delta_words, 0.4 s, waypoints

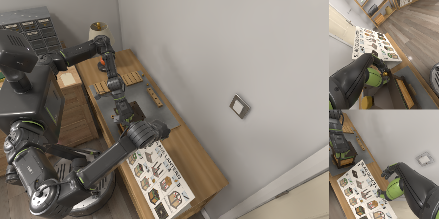R 12 697 399, 0 100 1, 51 -1 86, 41, tips 15 19 124, 24 75 126, 6 75 125, -10 41 66, -22 39 59. L -152 929 630, 1 100 0, -51 0 86, 9, tips 14 -32 125, 24 -56 125, 6 -58 125, -9 -40 61, -21 -38 55. Base. Camera 1130, 6 78 62, 100 -8 0

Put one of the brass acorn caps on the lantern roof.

R right 0 open 1t500500500i500501500r500500500l501500499 L right 0 open 12t500505500i500492500m500493500r500500502l500500501 B500500500
